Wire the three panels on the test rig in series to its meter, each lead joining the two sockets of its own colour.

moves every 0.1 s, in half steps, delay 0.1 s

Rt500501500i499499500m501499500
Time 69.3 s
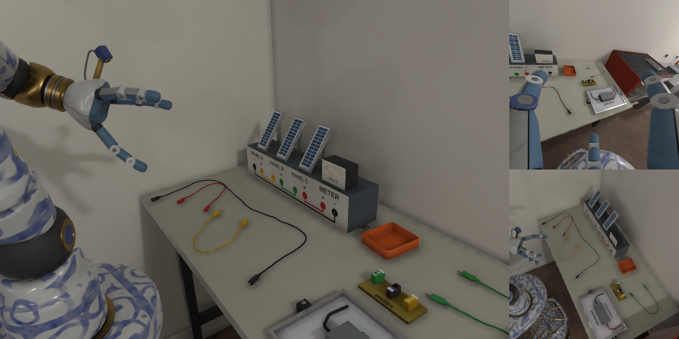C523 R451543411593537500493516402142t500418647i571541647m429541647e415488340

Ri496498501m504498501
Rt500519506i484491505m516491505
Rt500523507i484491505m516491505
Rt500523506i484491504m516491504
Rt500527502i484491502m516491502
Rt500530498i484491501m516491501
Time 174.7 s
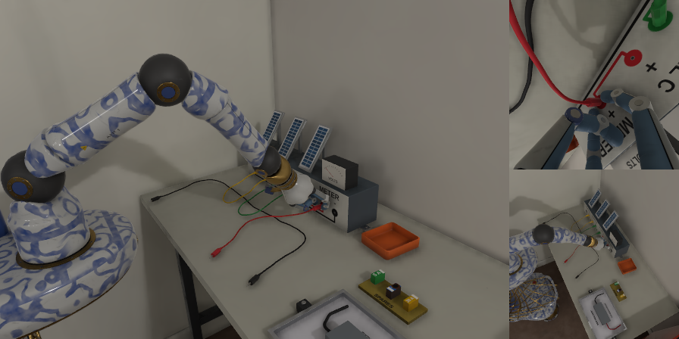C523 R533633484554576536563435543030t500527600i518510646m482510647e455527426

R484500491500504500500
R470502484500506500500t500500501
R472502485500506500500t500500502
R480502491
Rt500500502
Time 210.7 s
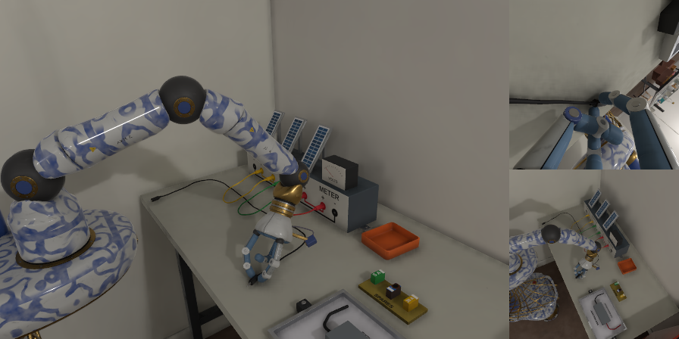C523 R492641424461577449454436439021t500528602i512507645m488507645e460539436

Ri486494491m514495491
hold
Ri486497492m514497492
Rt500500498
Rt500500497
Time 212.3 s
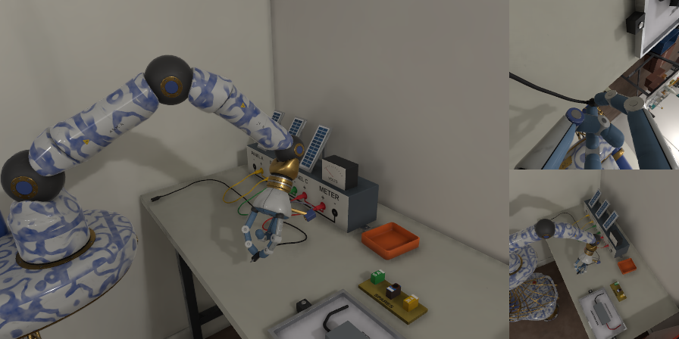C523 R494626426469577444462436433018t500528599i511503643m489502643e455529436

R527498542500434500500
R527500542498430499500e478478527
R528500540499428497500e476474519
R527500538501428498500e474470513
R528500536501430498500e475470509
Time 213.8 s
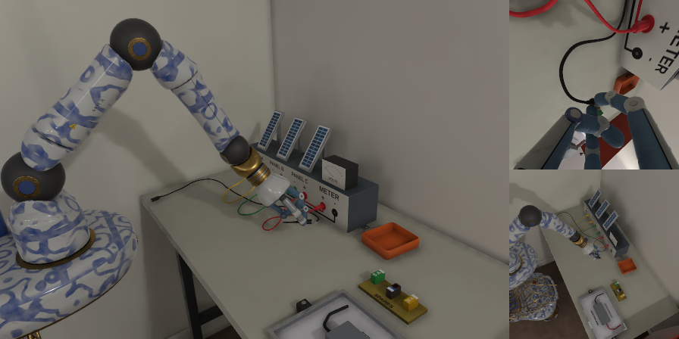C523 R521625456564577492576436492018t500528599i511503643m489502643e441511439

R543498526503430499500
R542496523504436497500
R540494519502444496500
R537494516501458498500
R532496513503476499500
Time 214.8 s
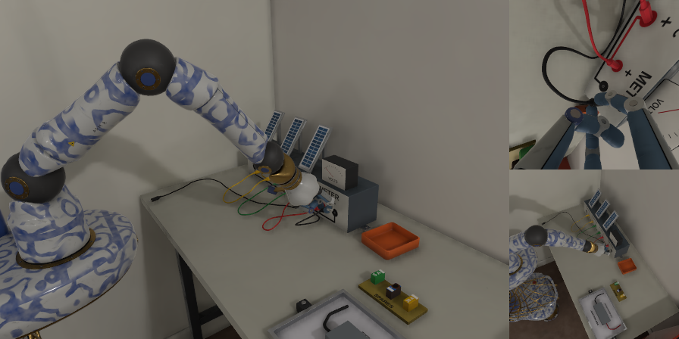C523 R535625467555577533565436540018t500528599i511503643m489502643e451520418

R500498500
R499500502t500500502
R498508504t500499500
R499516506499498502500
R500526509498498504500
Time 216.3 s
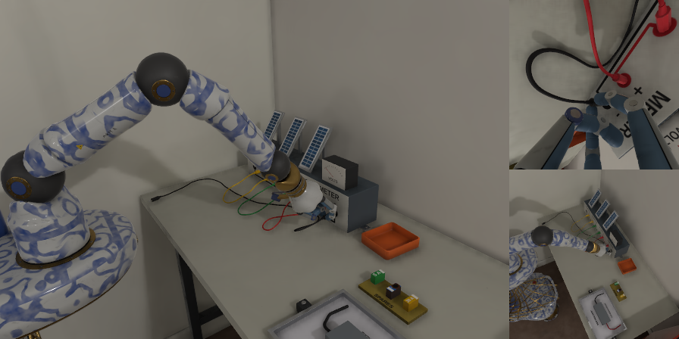C523 R537633471551579534566439543017t500527599i511503642m489502643e455526423

R507500504
hold
hold
hold
R506500506
R510498508
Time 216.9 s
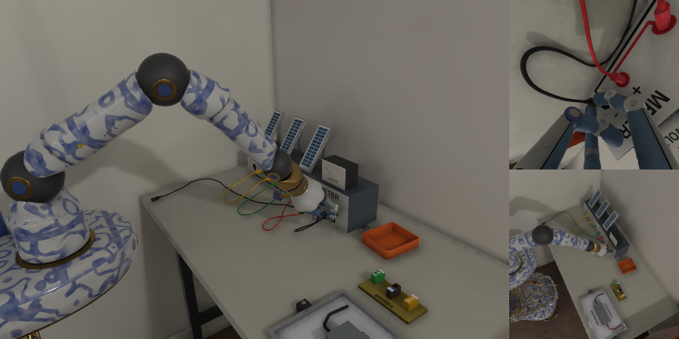C523 R538633472551579533566439543017t500527599i511501642m489500642e455527425

R510498508
hold
hold
hold
Ri498502498m502502498
Rt500501500i506504499m494504499
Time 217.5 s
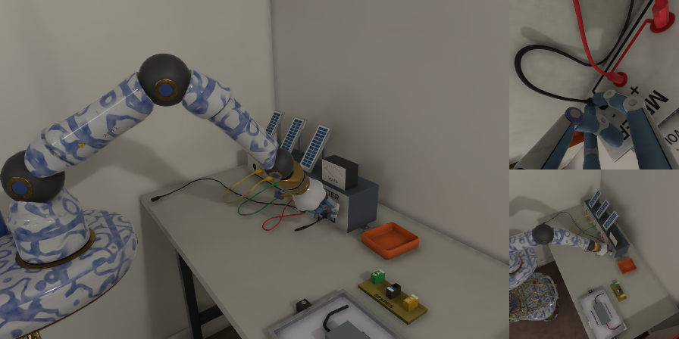C523 R539633473551579533566439543017t500527599i511500641m488499642e455527426

Rt500501501
Ri506504499m494504499
Rt500500502i509506502m492507502
Rt500500502i504506504m496507504
Ri499504503m501505503
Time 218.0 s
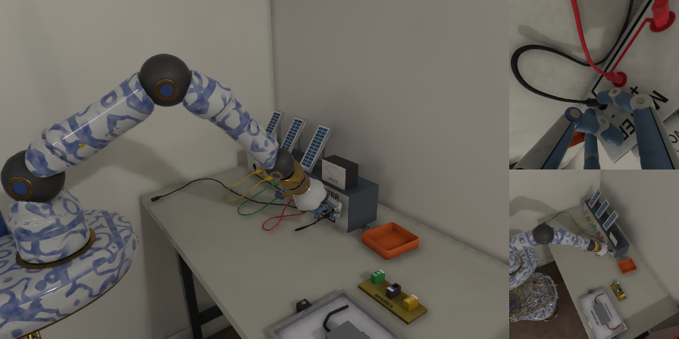C523 R539633473551579533566439543027t500528600i518505640m482504640e455527426

Rt500500498i496502502m503502502
Ri498501502m502501502
Ri500501503m501501503
hold
Rm500501501
R496500498t500500501
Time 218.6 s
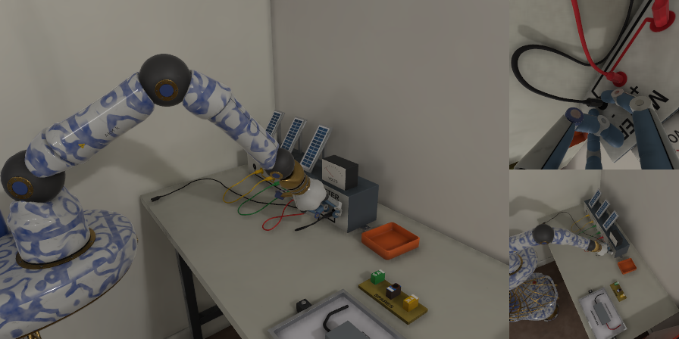C523 R539633473551579533566439543031t500528599i518510646m482510646e455527426

R486502492500502500500
R474504486500504500500t500500502
R474504486
R482502490500502500500t500500502
R491500495
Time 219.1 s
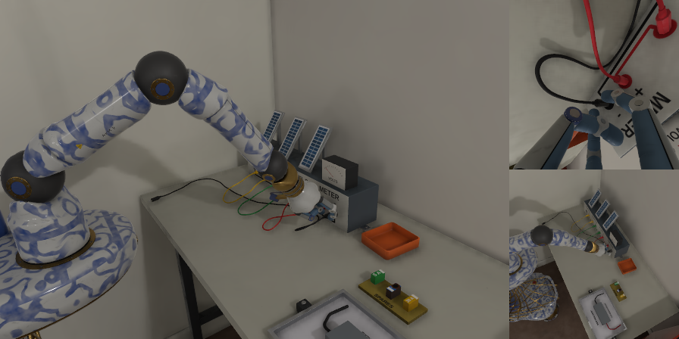C523 R535634471552579533567438542031t500528601i518510646m482510646e454525422

R496500498
hold
hold
R500500500i493497501m507497501
hold
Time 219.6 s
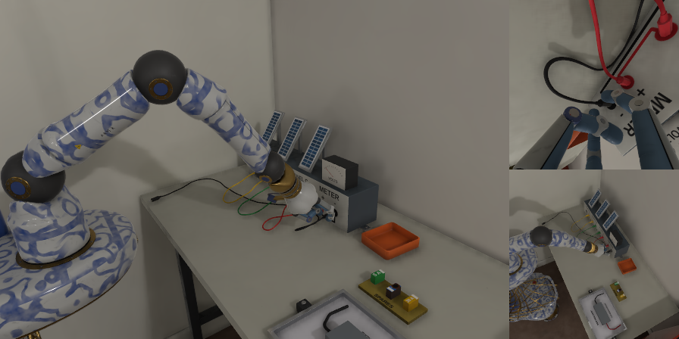C523 R534634470552579532567438542031t500528603i518510646m482510646e454525421

Ri493496501m507496501
Ri492495499m507495499
Rm506496499
hold
Ri496498499m505498499
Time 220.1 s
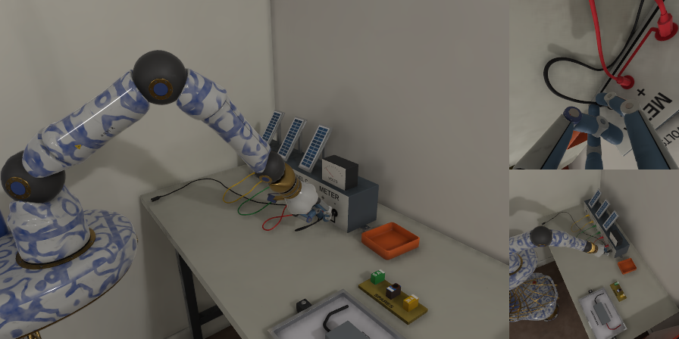C523 R534634470552579532567438542018t500528602i509505647m490505647e454525421

Ri494497498m508497498
Rt500500499i492497497m510496497
Rt500500497i490496495m511496495
Ri488496493m512496493
Ri487497493m510498494
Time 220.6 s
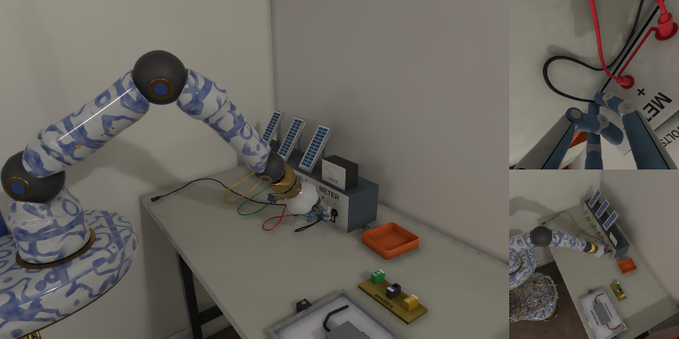C523 R534634470552579532567438542015t500528601i509504648m492504648e454525421

R500500500
R505498503
R514496508
R519496511
R522496514
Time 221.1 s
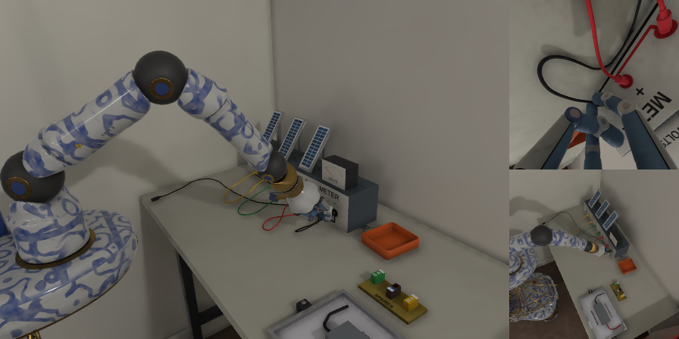C523 R535634471552579532567439542014t500528600i508499646m491499646e454525423

R522496514t500500503i498510502m503510502
R524494515t500500499i500514504m502513503
R524496515i504516506m499515505
R523498517i507518507m496516506
Ri508519507m495517506
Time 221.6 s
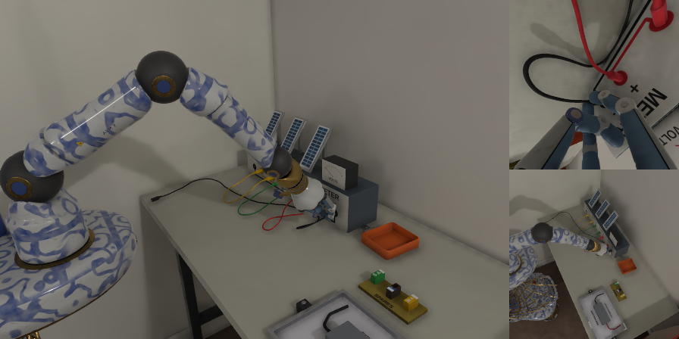C523 R538632472552579532568439542017t500528599i508495645m491494645e454526428

Rt500500501i509519507m494517506
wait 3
R513502509
R504504505
R496506498
R489508492t500500499i494502498m505511502
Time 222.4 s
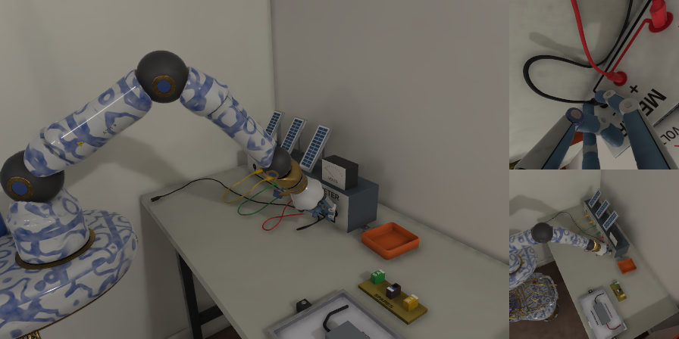C523 R538633472552579532567439542021t500528600i514508650m489496645e454526427

R482506490m505511502
R488504493i492493496m508509500
Rt500500501i492493496m511507498
Ri491491495m512502495
R500500500t500500502i495494496m506504497
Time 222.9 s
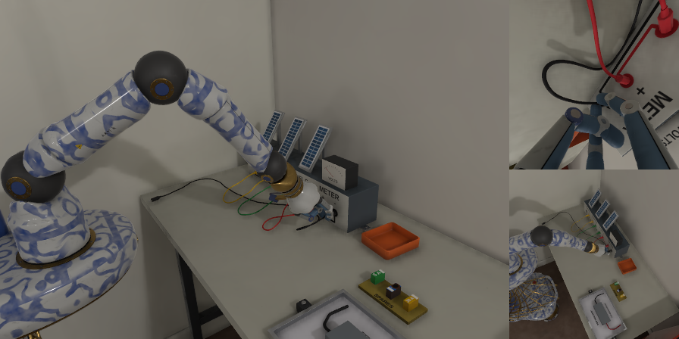C523 R535634470553579532567438542018t500528600i510506648m492509649e454525422

Rt500500502i507503500m498508499
Ri506504500m496509499
Ri505506499m495508499
Rt500500498i505506500m491507501
Ri503503501m490503503
Ri502501501m495497502
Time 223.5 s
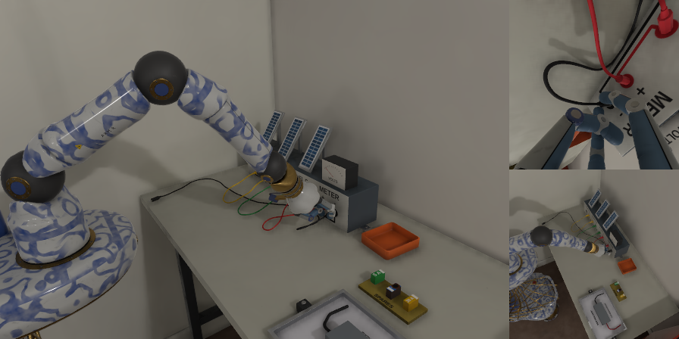C523 R535634470552579532567438542029t500528601i515510647m487516647e454525422

Rm499494500
Ri500499499m502494498
Rt500500501i501499499
Rm500498498
Rt500500502
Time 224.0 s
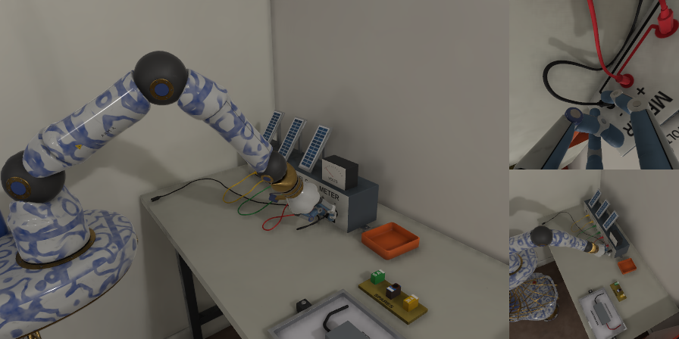C523 R535634470552579532567438542030t500528600i518510647m483511647e454525422

Rt500500502
hold
R495490497
R489480494
R474472486
R458470477500496500500
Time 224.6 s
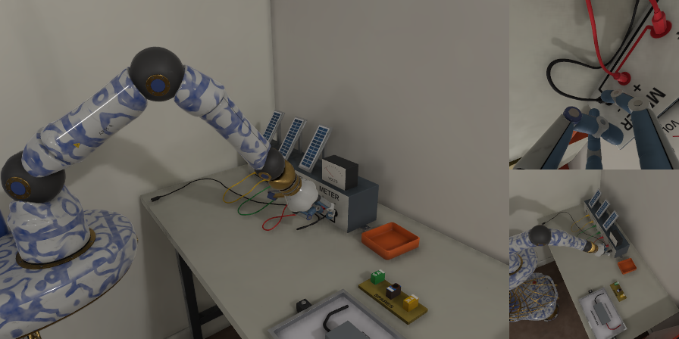C523 R533631469553579532567438542031t500528602i518510647m482511647e453523421

R443476483500484500500
R431490497500470500500
R422498517500454500500
R418498533500438500500
R415500543500428500500e496502475
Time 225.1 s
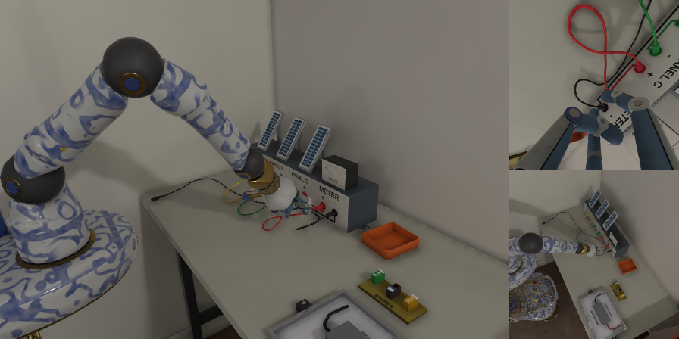C523 R515627469542579545553438558031t500528602i518510647m482511647e448518406

R412502548500426500500
R413498555502426501500e501490532
R411500554500424500500e503490549
R411500554500424500500e505492562
R410502556500424500500e504494575
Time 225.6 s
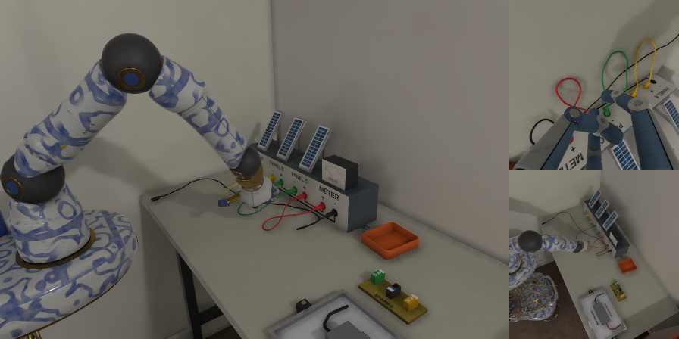C523 R490627483505579561505439579031t500528602i518510647m482511647e447517408

R412502557500426500500e504500580
R411502559500426500500e500504587
R410500560499426502500e495504597
R410500560497426501500e488506605
R407502561500426500500e482510609
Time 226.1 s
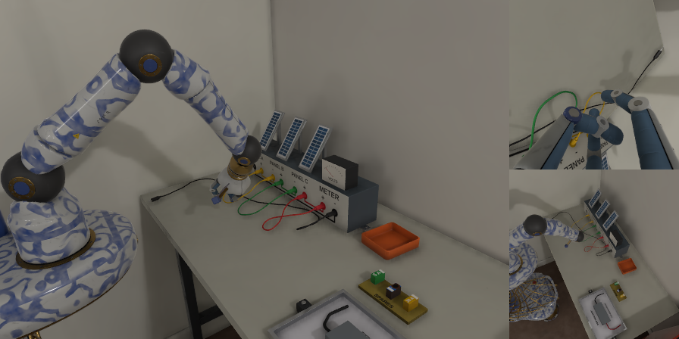C523 R465627497464579550454439564031t500528602i518510647m482511647e447516430

R406502563500426500500e472514610
R406502563500428500500e462516611
R405502562500428500500e452520613
R402500563500428500500e442522610
R399502564500426500500e430528608
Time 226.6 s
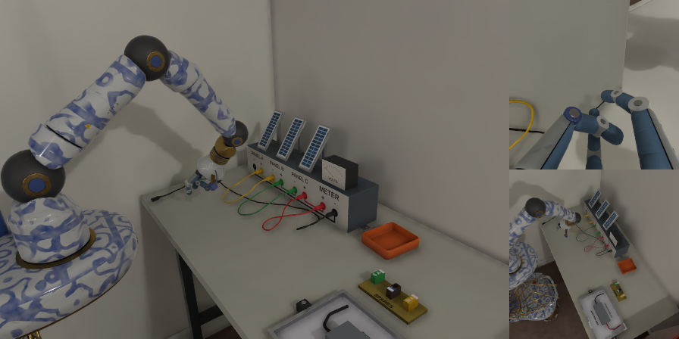C523 R440627512440579516424438520031t500528602i518510647m482511647e438520460

R399502564501426498500e418532604
R398502563501428498500e411538597
R399502559500432500500e405542587
R405502553500436500500e404546575
R428508540500452500500e422542555
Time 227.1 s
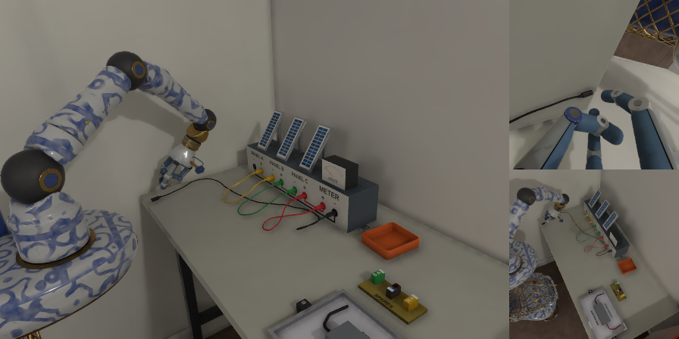C523 R414628528443579476428438469031t500528602i518510647m482511647e416529487

R454516525500468500500e446536537
R478522511500484500500e470528522
R492526502e483522514
R500518500
R500508500
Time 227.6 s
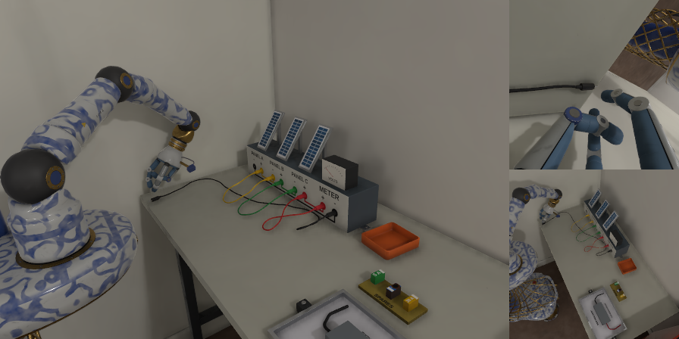C523 R406632532450579464436438455031t500528602i518510647m482511647e403539497

hold
hold
R505506498
R510516499
R511524497
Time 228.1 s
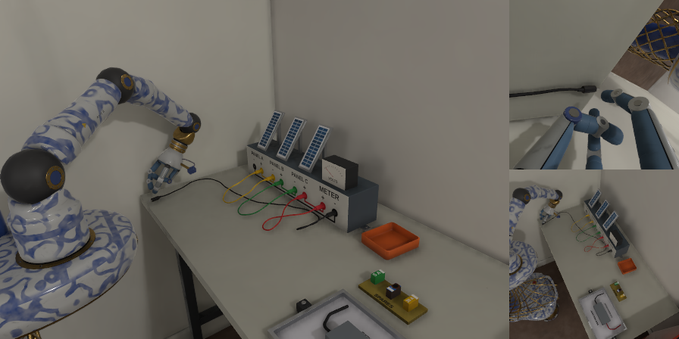C523 R406634532450579464436438455031t500528602i518510647m482511647e403540497

R508528498500502500500
R505526498
R503522499
R501516498
R500508500
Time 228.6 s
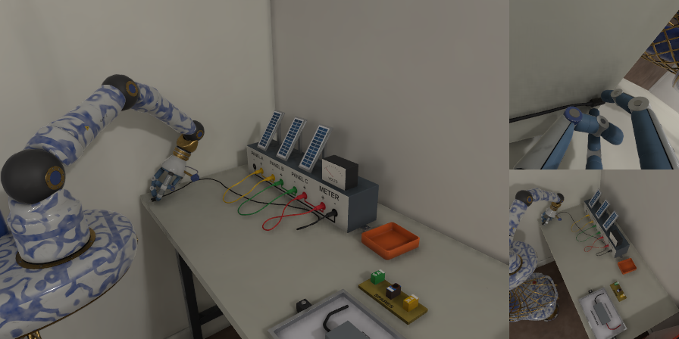C523 R408640532449579465435438455031t500528602i518510647m482511647e405544498

R500502500
hold
hold
Ri490495497m509494498
Ri486492493m514492493
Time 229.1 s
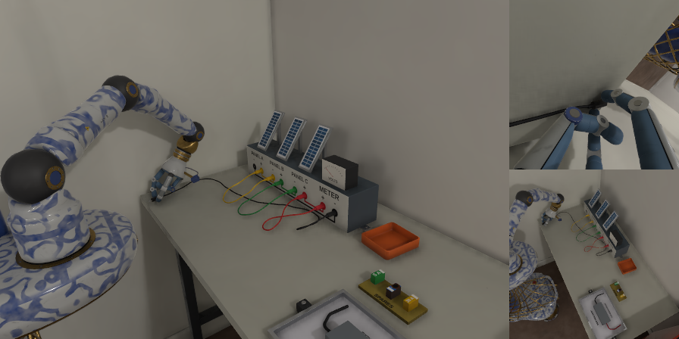C523 R408641532449579465435438455031t500528602i518510647m482511647e405545498

Ri486492493m514492493
Ri487493492m514493492
Ri486495491m514495491
Rm515496492
Rt500500499i486496492m514497492
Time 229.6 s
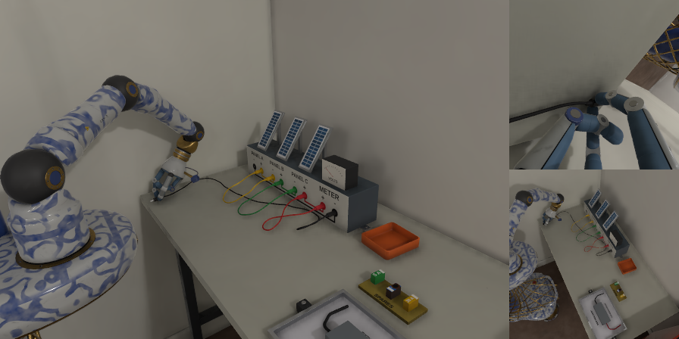C523 R408641532449579465435438455018t500528602i512504643m489503643e405545498

Rt500500497m514499493
Rt500500498
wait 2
R500492500
R500478500
R500450500
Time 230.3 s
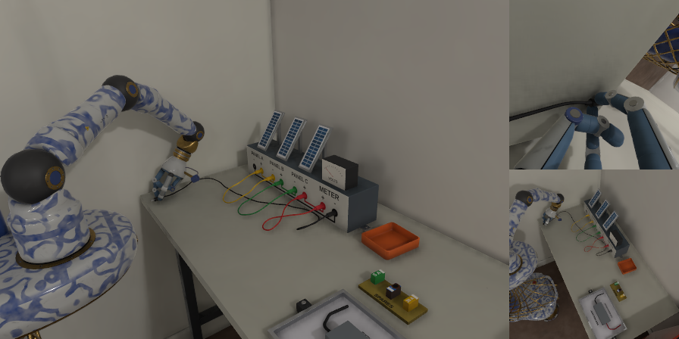C523 R408640532449579465435438455018t500528600i512503643m489503643e405545498

R504430500500502500500
R512434502500514500500
R525454504500528500500
R540476506499546502500
R551492507499560502500
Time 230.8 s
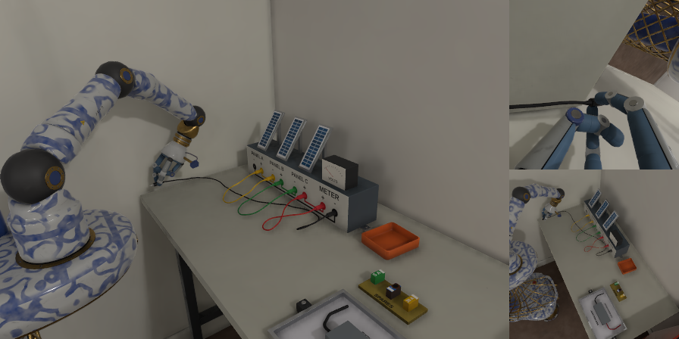C523 R411626533446579471430439462018t500528600i512503643m489503643e405535494

R560498510500570500500
R560500510500572500500
R558498511500572500500
R556498510500574500500
R556498510500576500500
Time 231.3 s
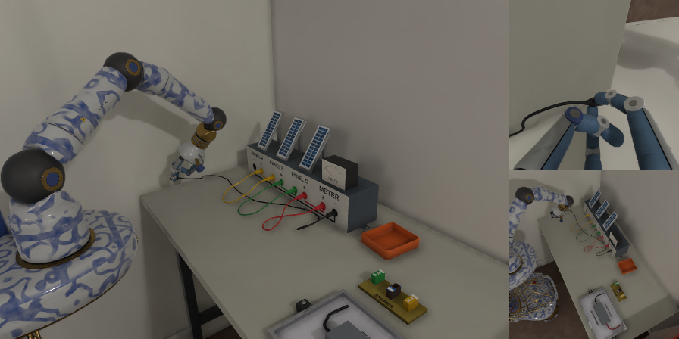C523 R425626536439579508422439510018t500528600i512503643m489503642e414529488

R554498509500576500500
R553498511500574500500
R551498512500574500500
R550500513500574500500
R547500514500572500500
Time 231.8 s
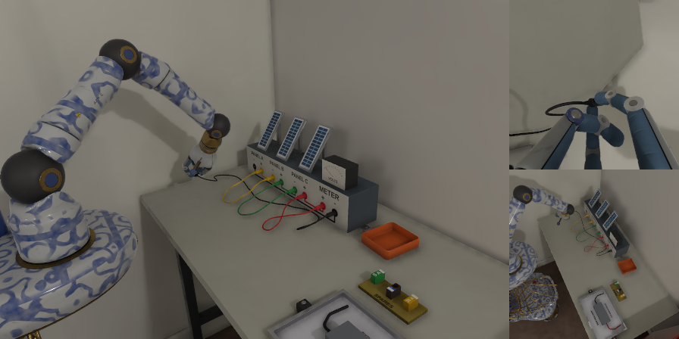C523 R440625541459579545447439559018t500528600i512503643m489503642e415521482

R546498516500574500500
R545498518500574500500
R543500521500574500500
R543500521500574500500
R542500523498574499500
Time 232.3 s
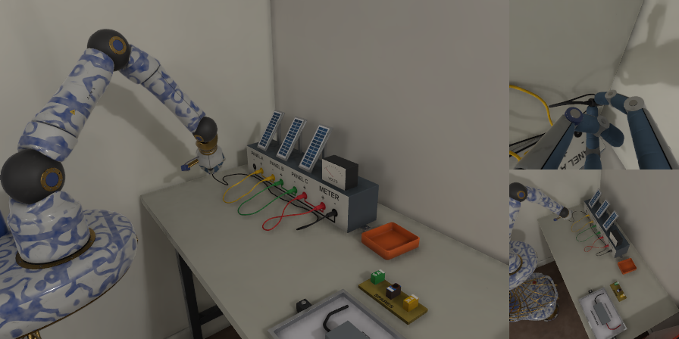C523 R453626546497579561497438579018t500528600i512503643m489503642e411516479

R543498526498574499500
R544500528501574498500
R544500528501574498500
R543498530500570500500
R539498528500562500500e528526511
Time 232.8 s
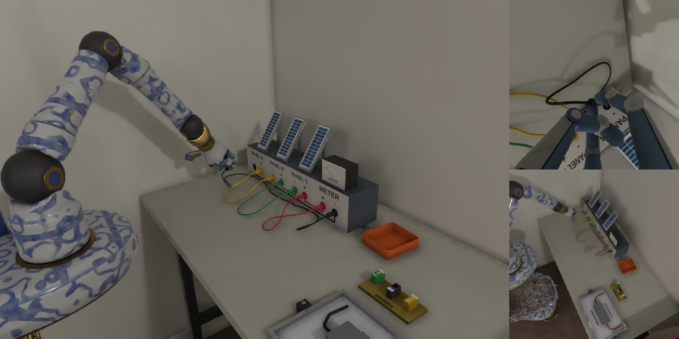C523 R467626552537579549548439563018t500528600i512503643m489503642e405517483

R532498524500546500500e526528510
R526498519500526500500
R522498514500512500500
R519498511501504498500
R510498508
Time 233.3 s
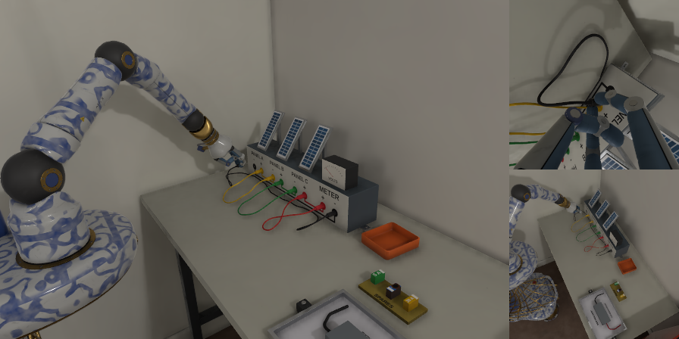C523 R476626557552579532567439542018t500528600i512503643m489503642e412523485

hold
hold
hold
R501506503t500499499
R501514507500502500500
R503522511500506500500
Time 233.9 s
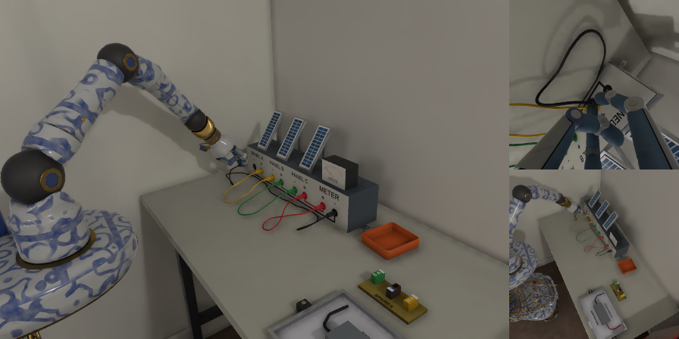C523 R478626558552579533567438541018t500528600i512503643m489503642e413524485

R505524512500506500500t500500501
R508520514499504502500
R511514513t500501502
R511508508500502500500
R511504506
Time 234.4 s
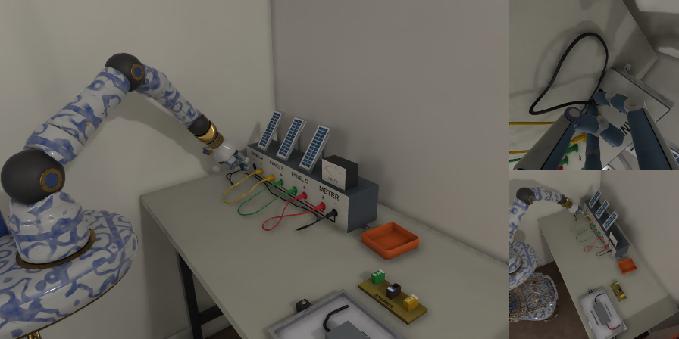C523 R480631562553579530569439539018t500527600i512503643m489503642e415531488

R511500506
R511498506
R508498507
R509500505
R509500505
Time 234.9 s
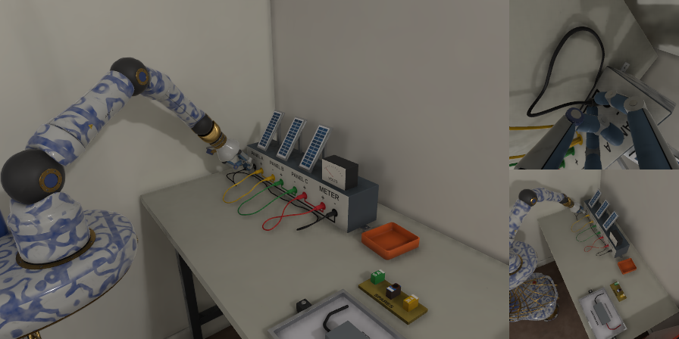C523 R482632563553579530569439539018t500528601i512503643m489503642e417533489

R507500504
hold
hold
hold
R507498504
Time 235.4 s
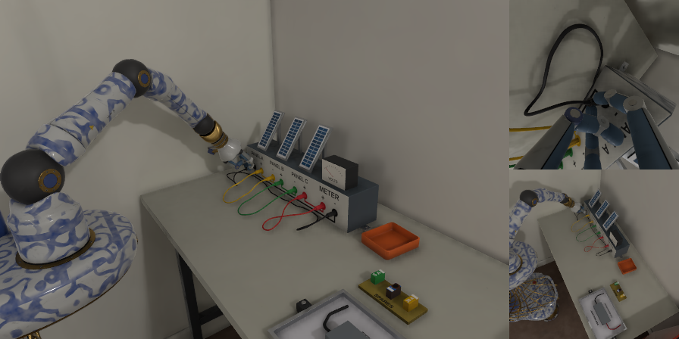C523 R483632564554579530569439539018t500528601i512501643m489501642e418534489

R511498506
hold
R505500503
hold
hold
